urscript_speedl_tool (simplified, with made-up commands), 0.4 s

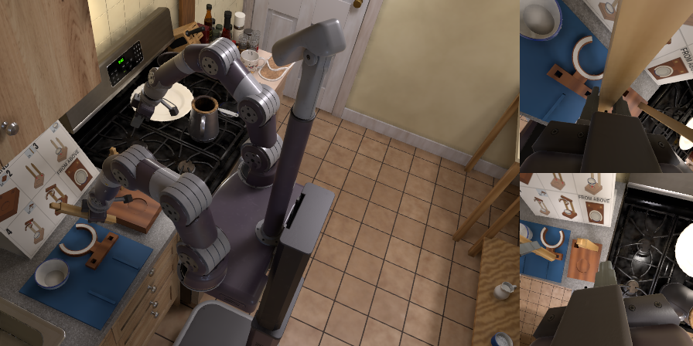R -279 1119 1131, -41 91 0, -2 -1 100, 0. L -380 1285 854, -32 92 24, -15 -30 94, 27. Base. Camera 2355, 10 76 65, 99 -13 0

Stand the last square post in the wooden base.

right: speedl(in_tool([0.000, -0.001, -0.001, 0.00, 0.00, 0.00]), a=5)
right: rq_move(255)
left: speedl(in_tool([0.012, 0.119, 0.006, -0.26, 0.40, 0.52]), a=5)
left: rq_move(254)
set_base([0.000, 0.000, 0.000])
